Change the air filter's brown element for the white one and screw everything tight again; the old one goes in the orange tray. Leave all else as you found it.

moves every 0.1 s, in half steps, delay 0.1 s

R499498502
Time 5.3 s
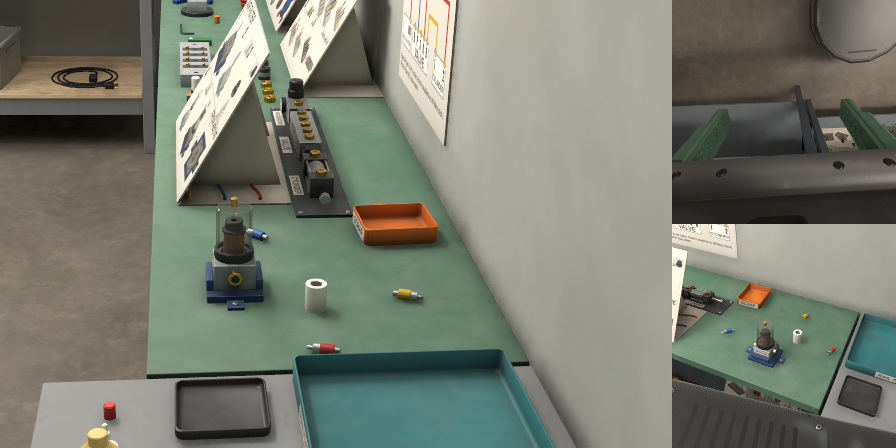C524 R343621495500600500482500598110e321530579

B505500500
R501500503 B516500500
B532500500
B546500500
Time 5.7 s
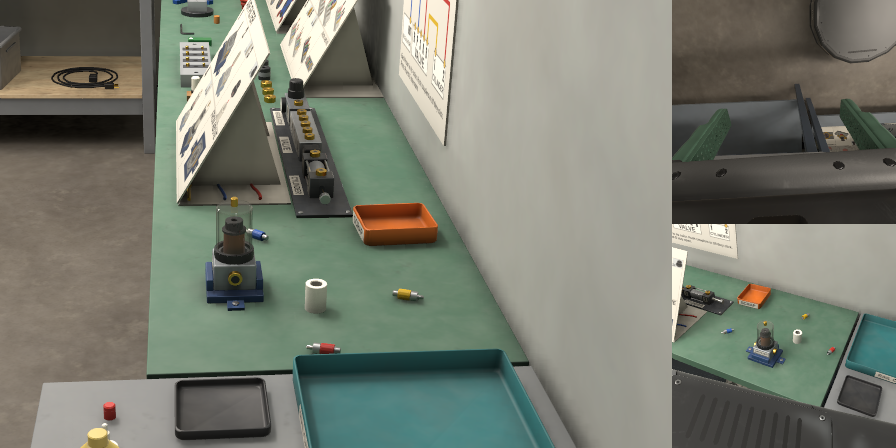C524 R346621496500600500482500598110e324530580

B554500500
B557500500
B554500500
B547500500
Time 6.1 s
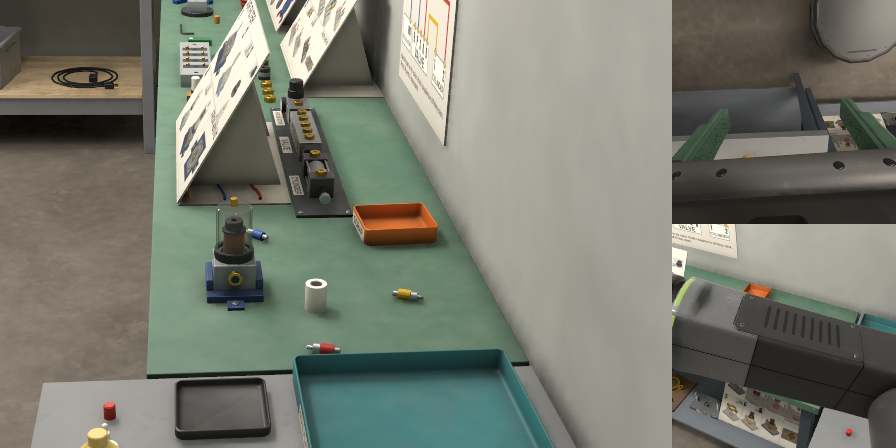C524 R370621500500600500482500598110e345530584

B535500501
B519500501
hold
hold
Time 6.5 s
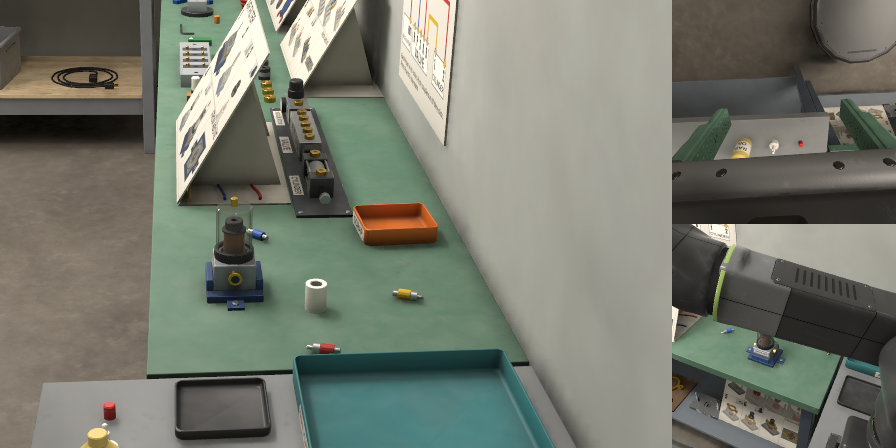C524 R383621503500600500482500598110e360530586

hold
hold
hold
hold
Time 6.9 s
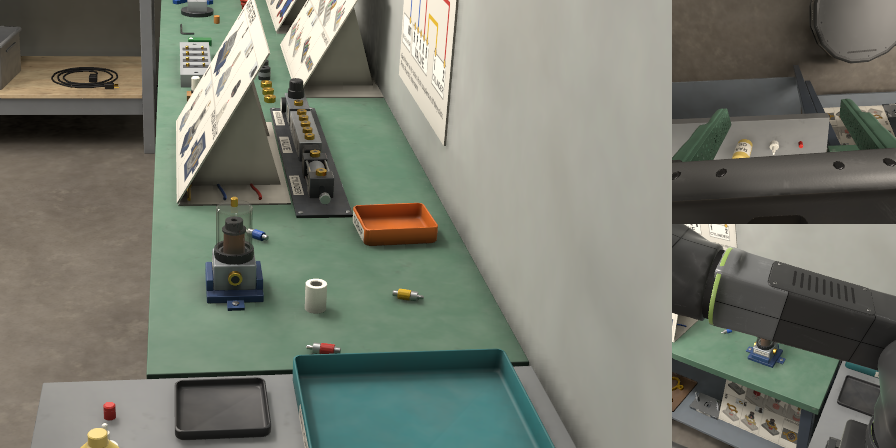C524 R382621503500600500482500598110e360530586

hold
R518498524500516500500
R539498547500532500500
R557498569500538500500
R568500580500540500500
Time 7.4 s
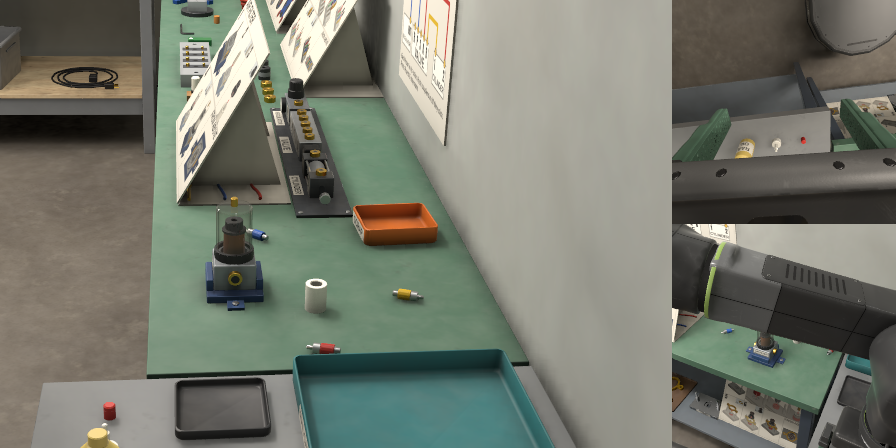C524 R388621509500600500497500600110e360529592

R573500584500540500500
R574500587500538500500
R574498587501538498500
R574498587501538498500
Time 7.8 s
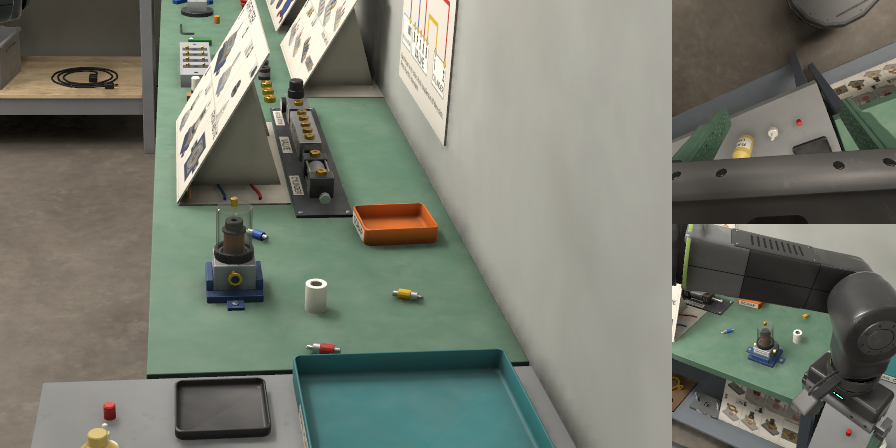C524 R401621524499600500523500597110e359528599

R572498586501538498500
R572500586501540498500
R574500587501540498500
R574502587503538499500
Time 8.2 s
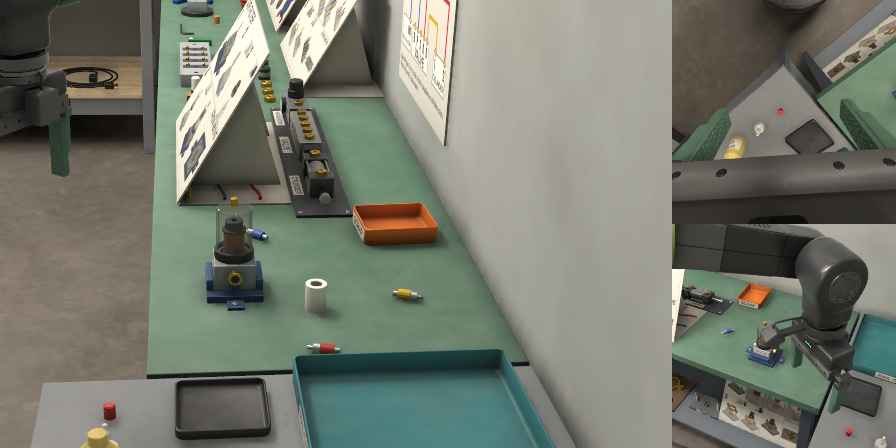C524 R417621543500600499550501587110e357527604

R574502587503538499500
R574504587500538500500
R574506587500538500500
R574510585501538498500
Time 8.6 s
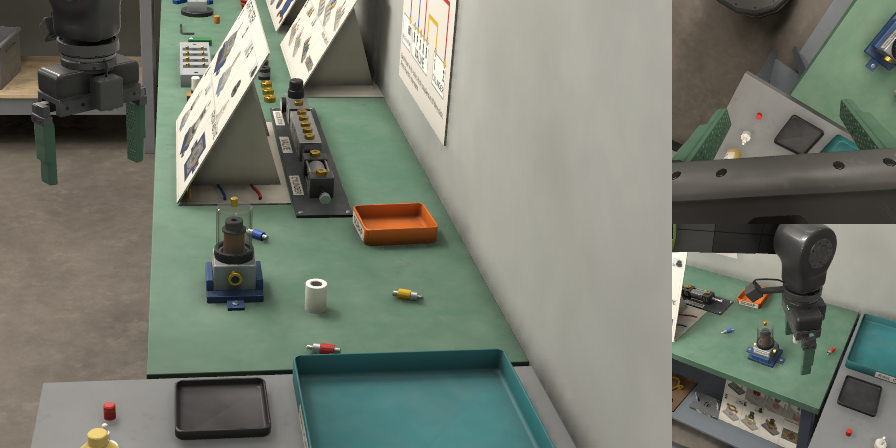C524 R435622563499600499575501566110e362527606

R574512585501540498500
R573514584501540498500
R573520584503538499500
R573524584503538499500
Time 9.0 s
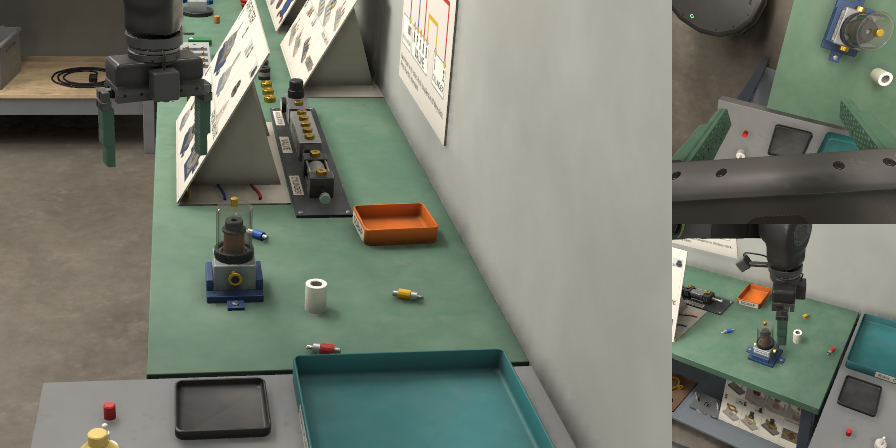C524 R450625581499600499591501542110e372529608

R570532581501538498500
R567540577501538498500
R559554568501540498500
R549566557501540498500
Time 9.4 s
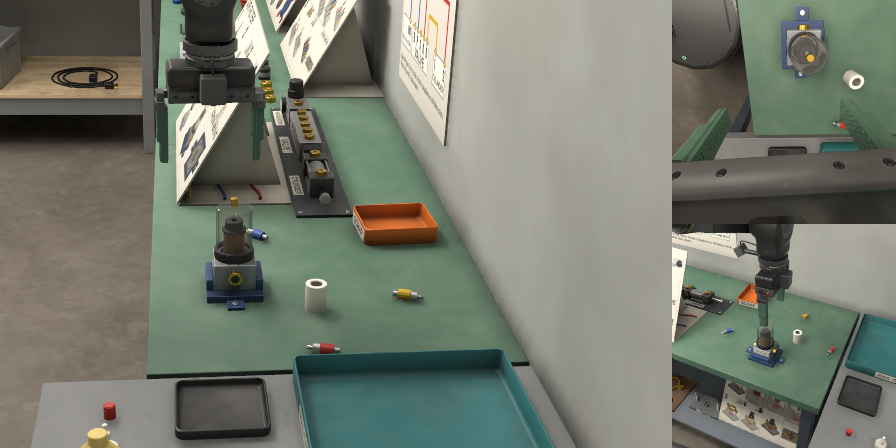C524 R463631596499600499598501518110e382532611

R531562536501538498500
R515550517501536498500
R505528504501522498500
R500508500
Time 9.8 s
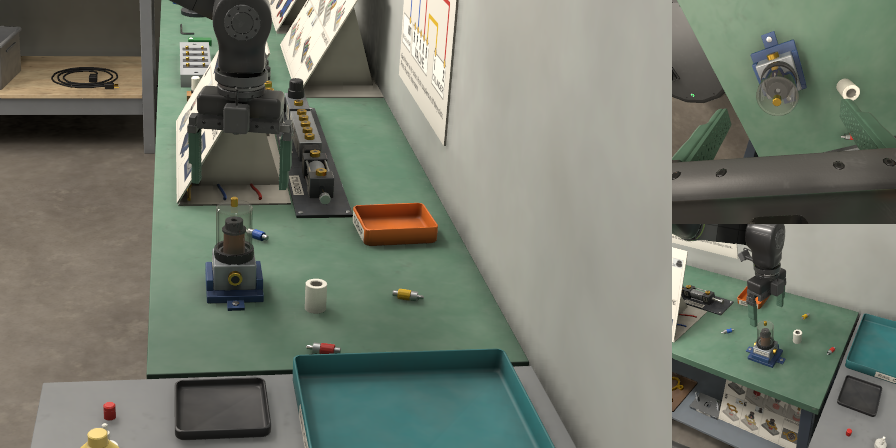C524 R471644605499600499599500489110e393536614

hold
hold
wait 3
R496498500
hold
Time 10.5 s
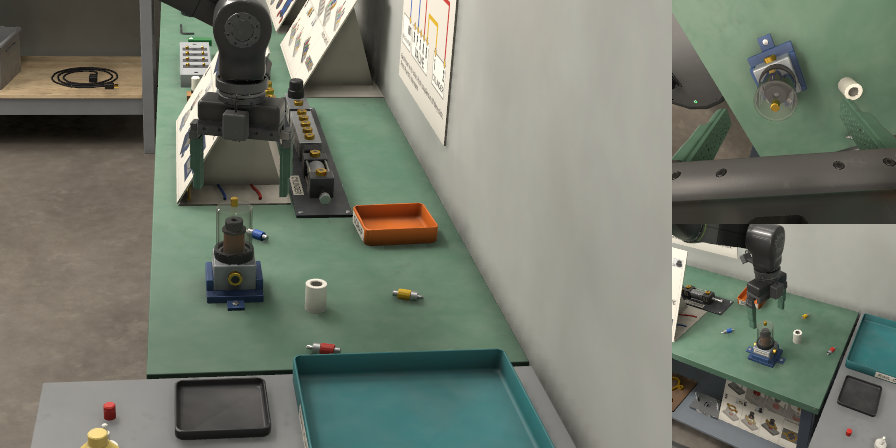C524 R471645605500600500599500486110e394536614

hold
hold
R489520500500518500460
R484544502500534500500
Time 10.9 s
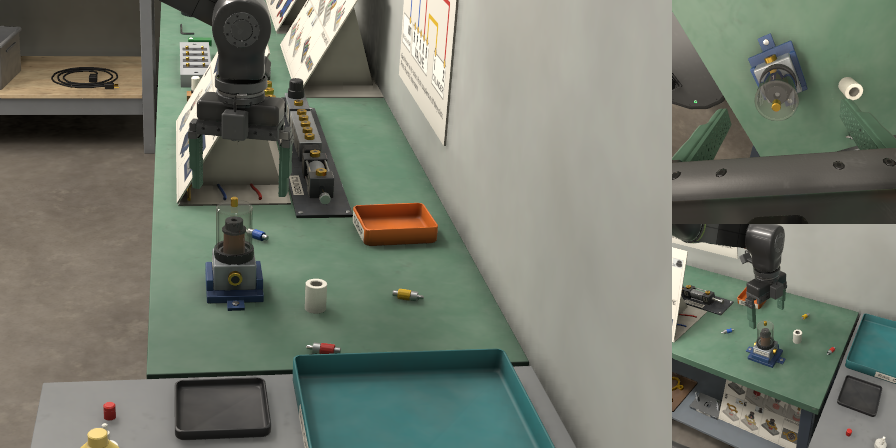C524 R471646605500600500599500485110e393536614

R486566503500538500500
R493574502500538500500
R498560499500540500500
R498540499501536498500
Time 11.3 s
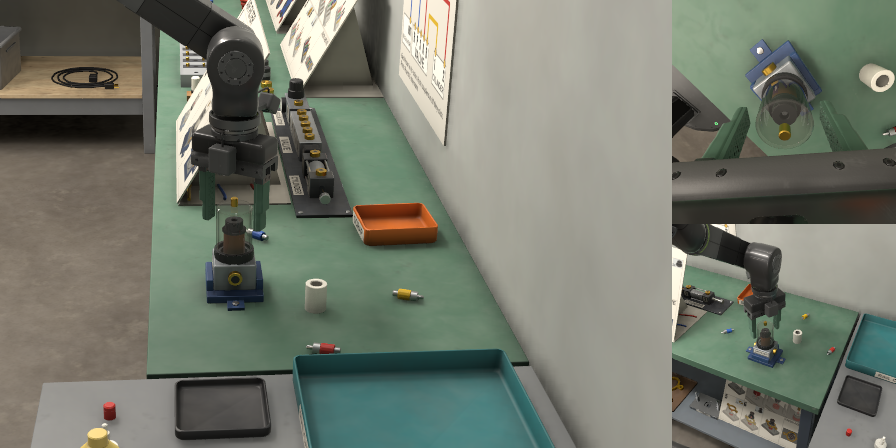C524 R469660605499600500590500457070e399539615

R497518501501522498500
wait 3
R498498499500500500460
R498498499500500500460
R498498499500500500460
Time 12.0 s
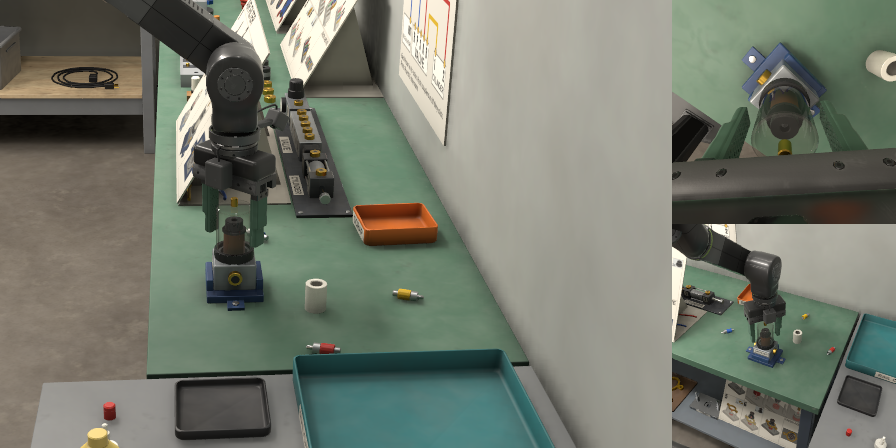C524 R469664605500600500583500445070e402541615

hold
hold
R497500501500500500460
R497500501500500500490
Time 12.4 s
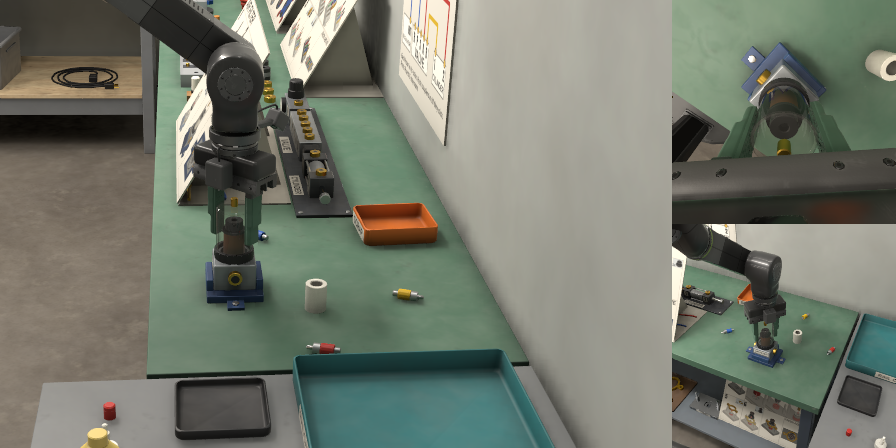C524 R469663605500600500583500445050e402541615

R497500501500500500490
R497500501500476500490
R497500501500436500500
R498500499500404500500
R498500499500394500500
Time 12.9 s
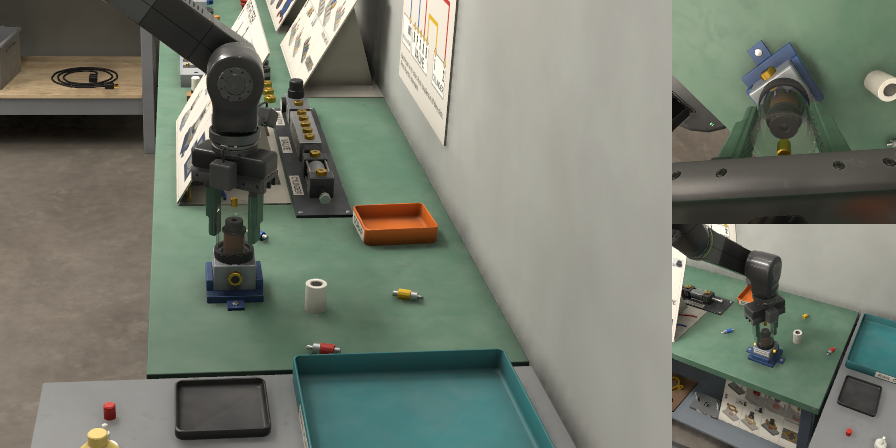C524 R469663605500600500596500472050e402541615

R498500499500392500500
R497500501500394500500
R497500501500394500500
R497500501500394500500
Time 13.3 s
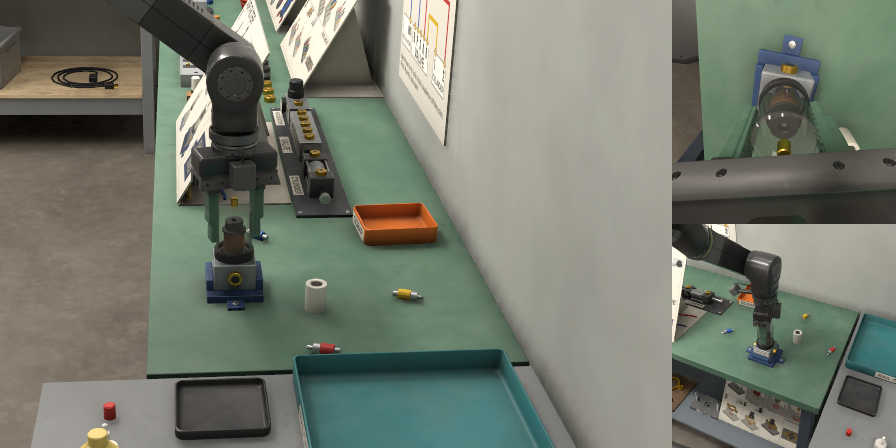C524 R469663605500600500587500549050e402541615

R498500499500396500500
R498500499500396500500
R497500501500394500500
R497500501500394500500
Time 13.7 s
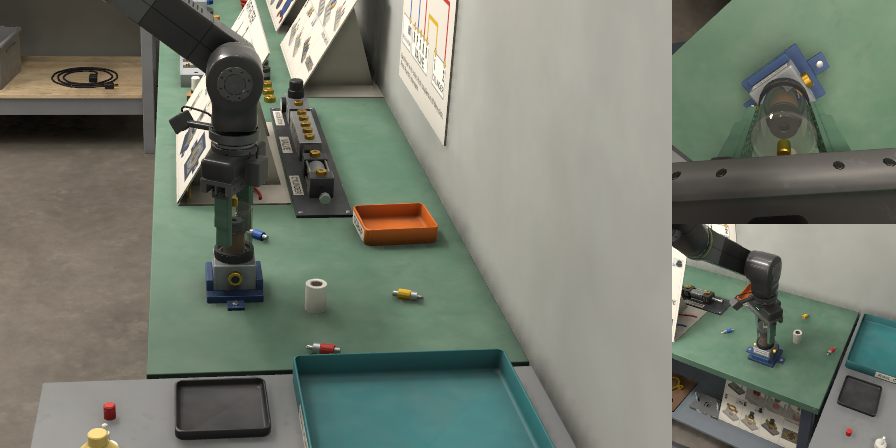C524 R469663605500600500517500598050e402541615

R497500501500394500500
R497500501500394500500
R497500501500396500500
R497500501500396500500
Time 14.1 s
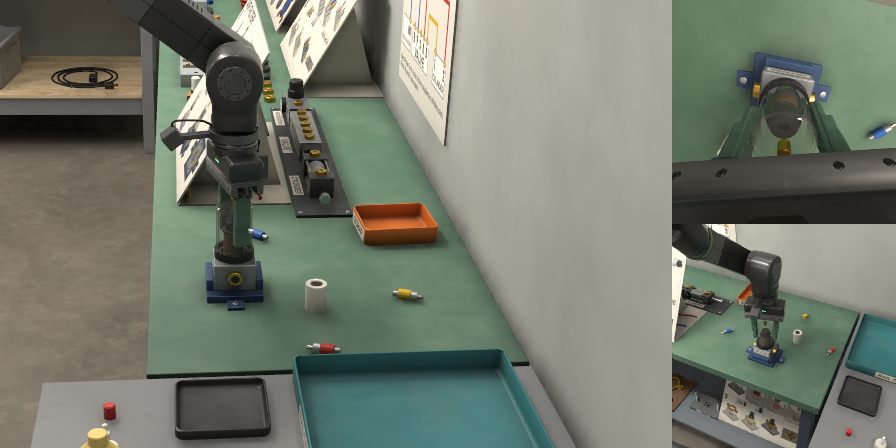C524 R469663605500600500451500587050e402541615

R497500501500394500500
R497500501500394500500
R497500501500394500500
R497500501500396500500
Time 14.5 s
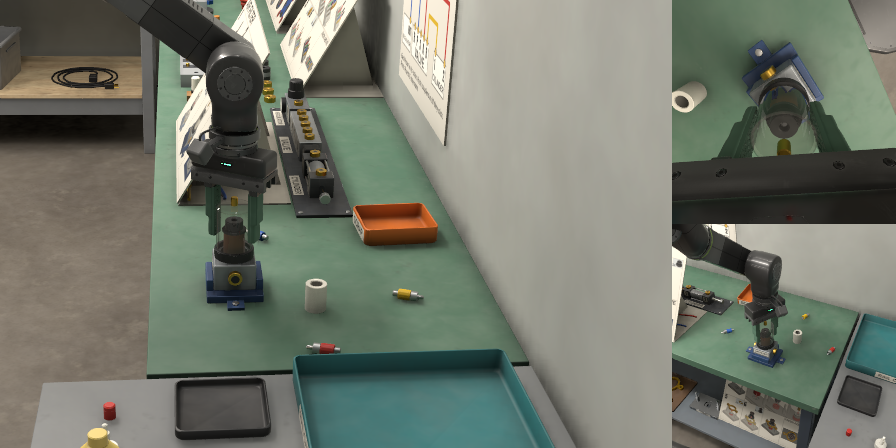C524 R469663605500600500404500527050e402541615

R497500501500396500500
R497500501500394500500
R497500501500418500500
R497500501500460500500
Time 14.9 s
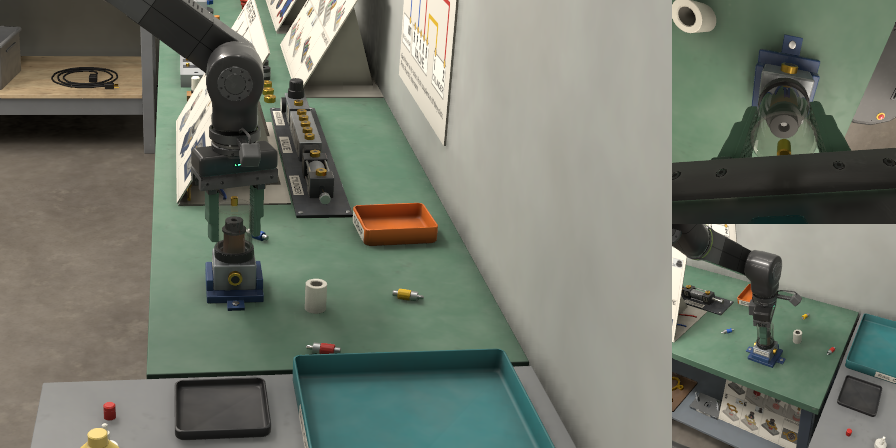C524 R469663605500600500412500453050e402541615

hold
hold
R497500501500500500511
hold
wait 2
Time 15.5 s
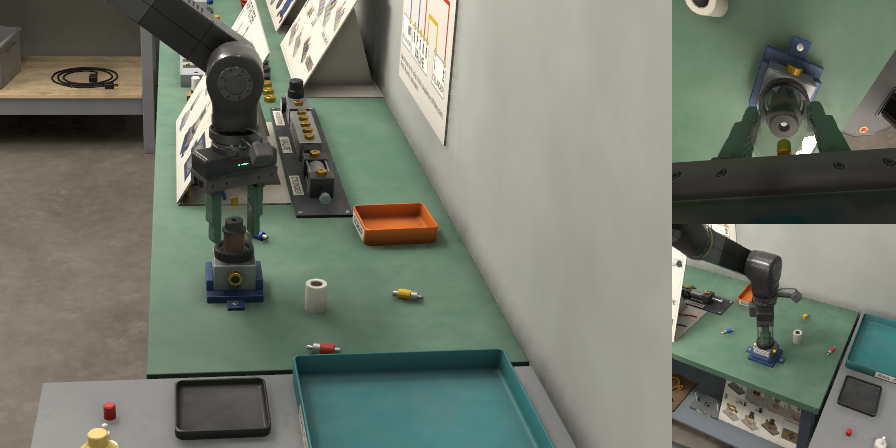C524 R469663605500600500417500444050e402541615

hold
hold
R498498499500508500500
R498498499500546500500
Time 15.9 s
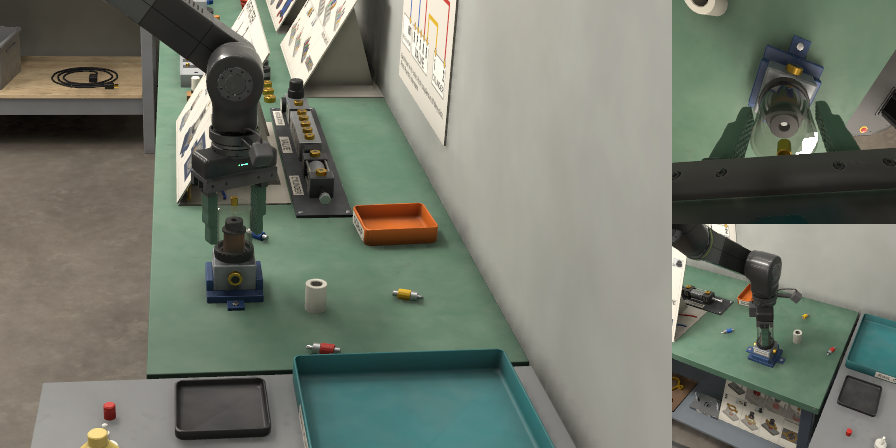C524 R469663605500600500417500445061e402541615

R498498499500588500500
R497498501500608500500
R497498501500612500500
R498498499500612500500
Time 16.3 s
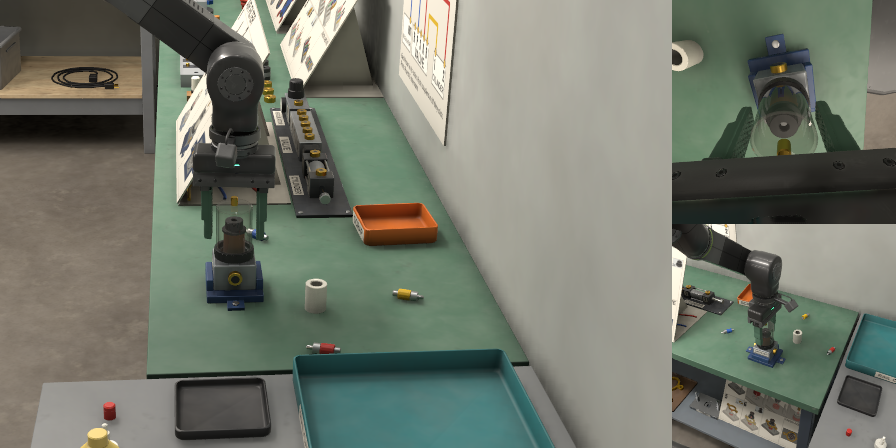C524 R469663605500600500400500505061e402541615

R498498499500612500500
R498500499500610500500
R497500501500610500500
R497498501500612500500
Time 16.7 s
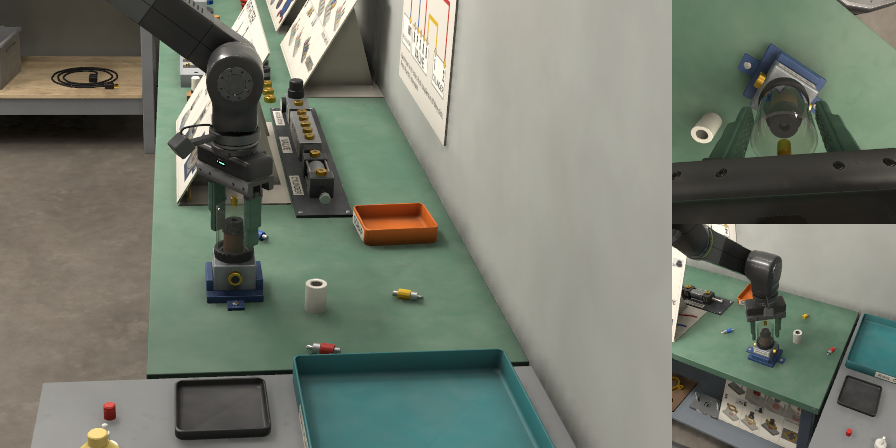C524 R469663605500600500436500577061e402541615

R497498501500612500500
R498498499500612500500
R498500499500612500500
R498498499500612500500
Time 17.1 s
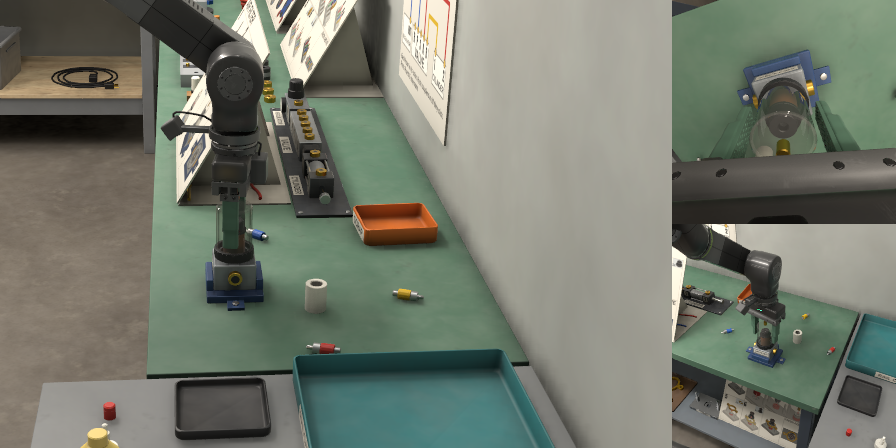C524 R469663605500600500515500599061e402541615

R497498501500612500500
R497498501500612500500
R498500499500610500500
R498498499500610500500
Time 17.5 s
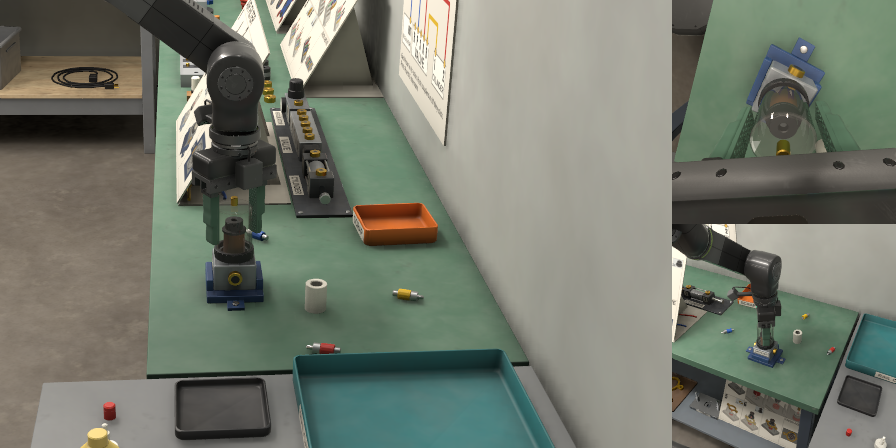C524 R469663605500600500588500547061e402541615

R498498499500612500500
R497498501500612500500
R497500501500612500500
R498498499500612500500
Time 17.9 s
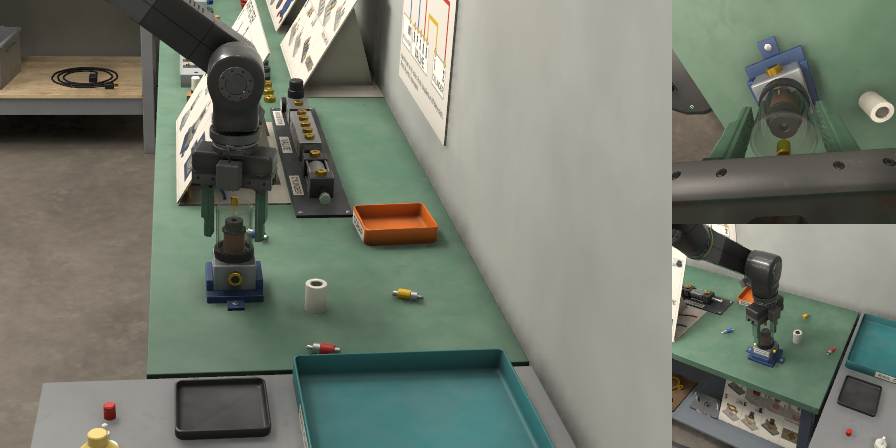C524 R469663605499600500597501476061e402541615

R498498499498612499500
R498498499498612499500
R497500501501604498500
R497498501501566498500
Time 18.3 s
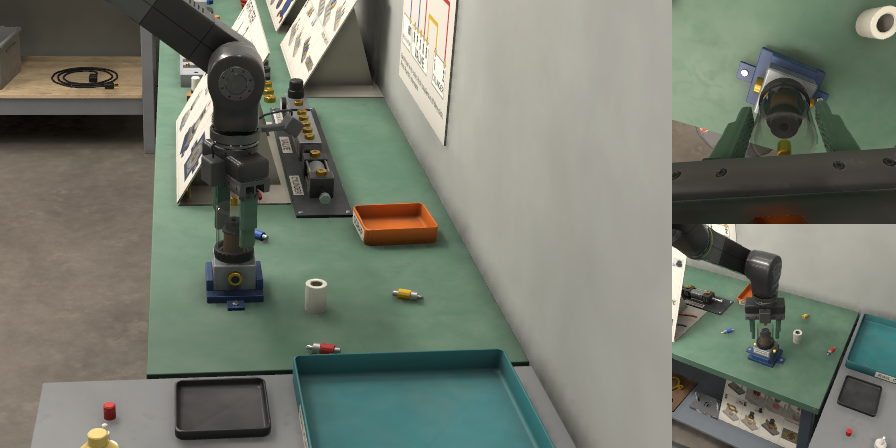C524 R469663605500600500540500408061e402541615

hold
R498498499
hold
R498500499500500500460
R497498501500500500460
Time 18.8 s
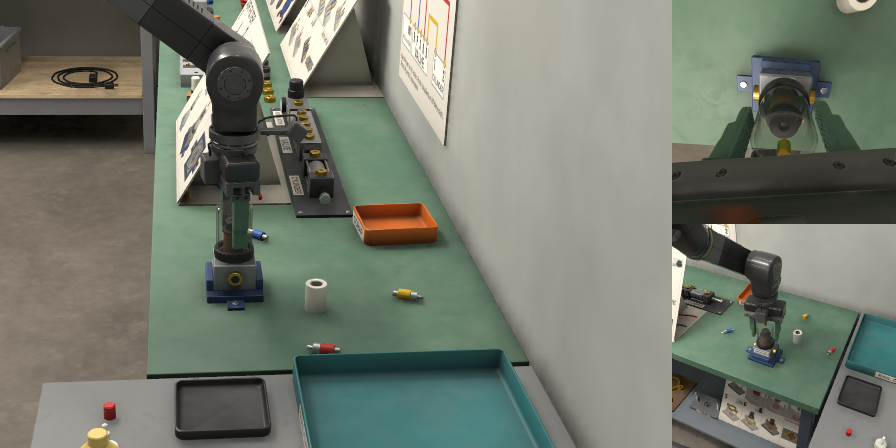C524 R469663605500600500530500405061e402541615

R497498501500500500460
R498498499500500500460
R497498501500500500490
R497498501500500500490
R497498501500492500490
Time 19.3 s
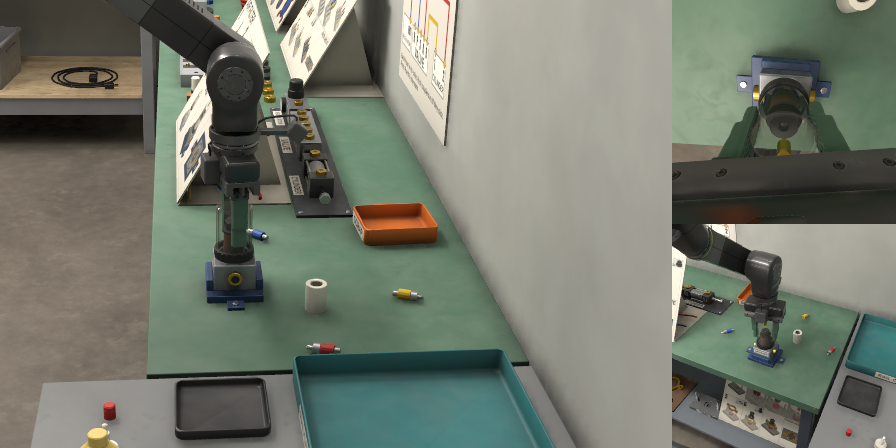C524 R469663605500600500530500405050e402541615

R497498501500454500500
R497498501500412500500
R497498501500392500500
R497498501500388500500
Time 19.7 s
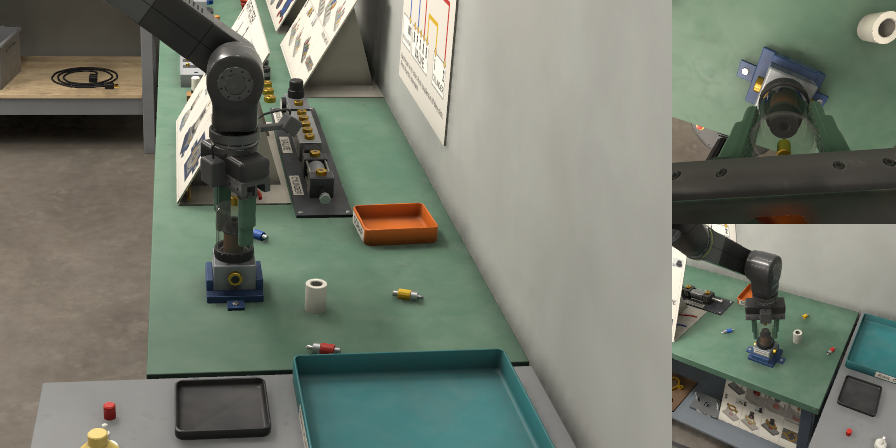C524 R469663605500600500568500426050e402541615

R497498501500388500500
R497498501500388500500
R497498501500388500500
R497498501500388500500
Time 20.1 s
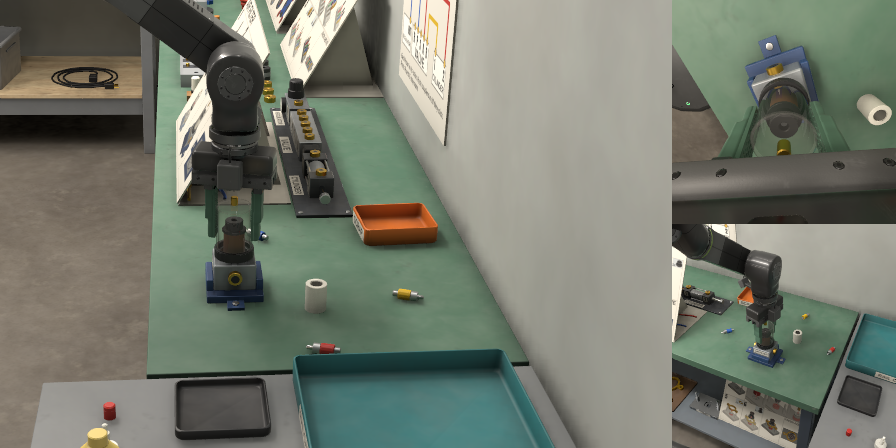C524 R469663605500600500600500501050e402541615

R497498501500388500500
R497498501500388500500
R497498501500388500500
R497498501500388500500
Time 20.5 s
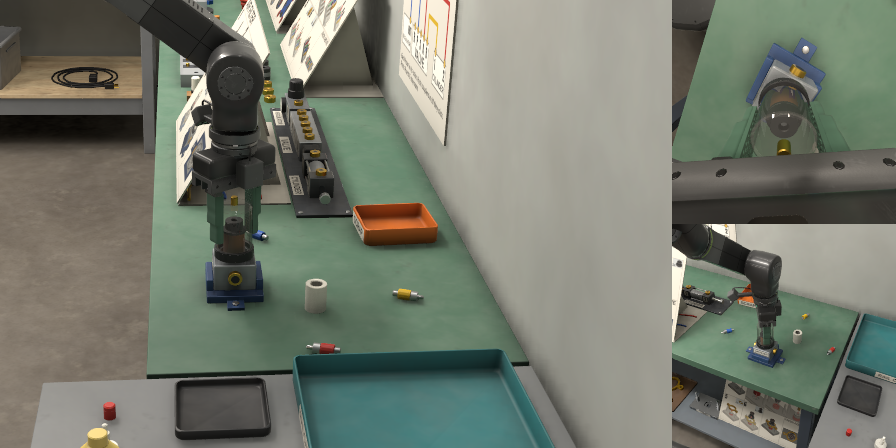C524 R469663605500600500567500575050e402541615

R497498501500390500500
R497498501500390500500
R497498501500388500500
R497498501500388500500
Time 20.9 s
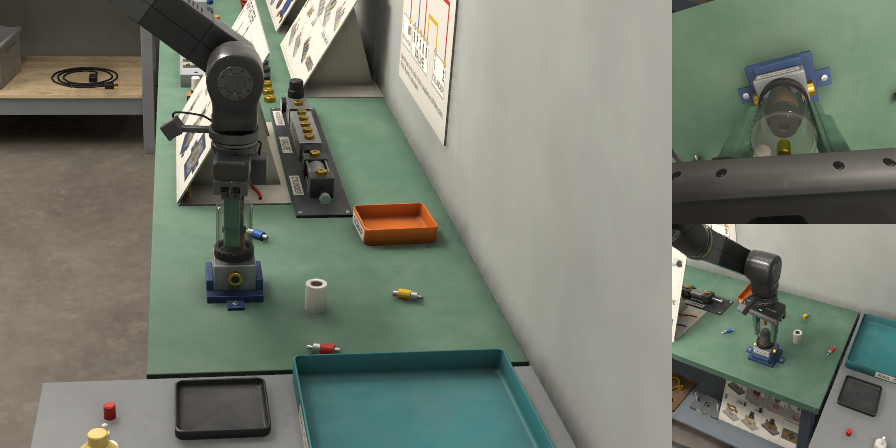C524 R469663605500600500490500600050e402541615

R497498501500388500500
R497498501500388500500
R497498501500388500500
R497500501500388500500
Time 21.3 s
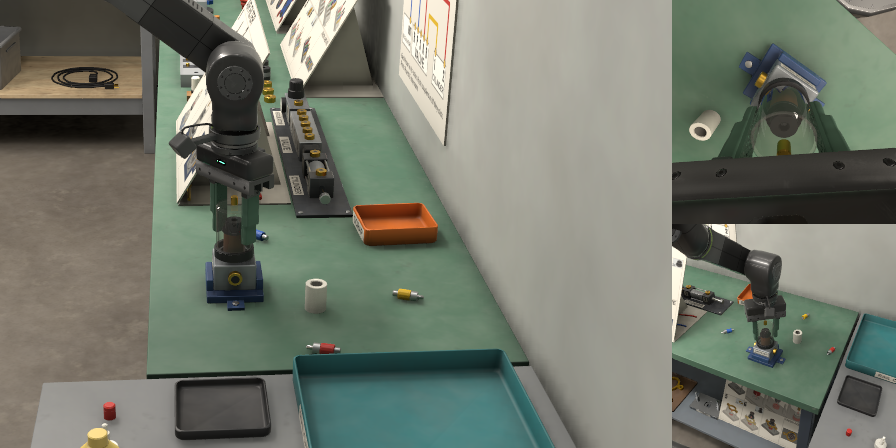C524 R469663605500600500420500560050e402541615

R497500501500388500500
R497500501500388500500
R497500501500388500500
R497500501500396500500
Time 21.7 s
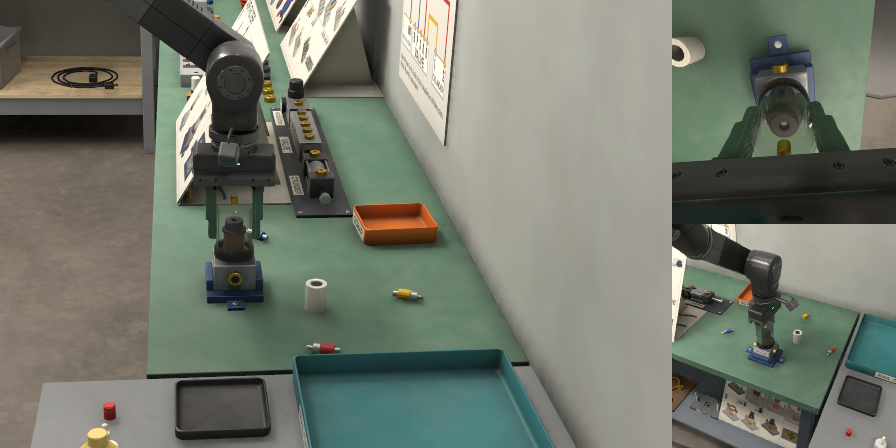C524 R469663605500600500402500481050e402541615

R497500501500434500500
hold
hold
R497500501500500500500
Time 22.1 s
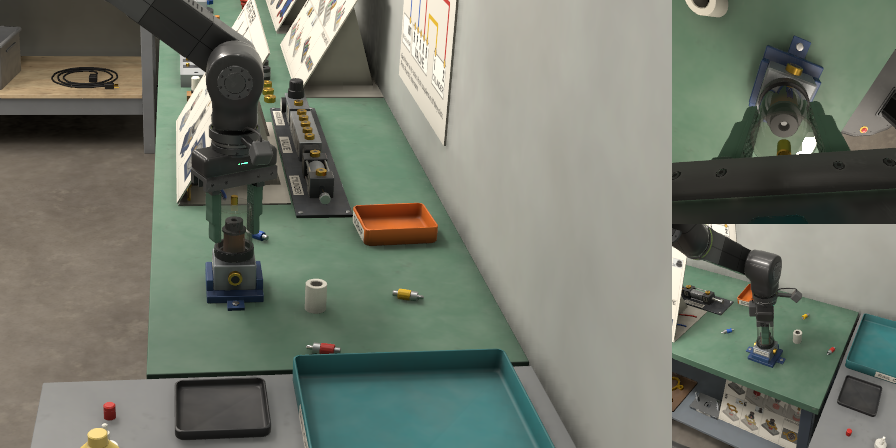C524 R469663605500600500417500444050e402541615

R497500501500500500511
hold
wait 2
R498498499500508500500
R498498499500546500500
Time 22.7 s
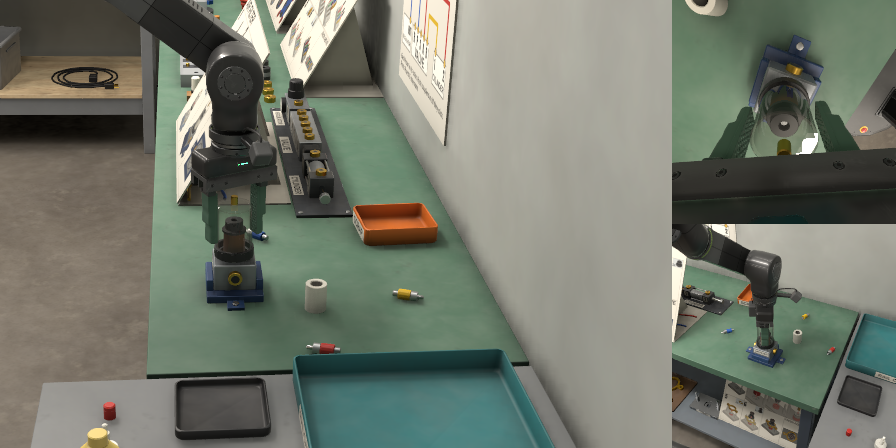C524 R469663605500600500417500444061e402541615

R498498499500588500500
R497498501500608500500
R498498499500610500500
R498498499500610500500
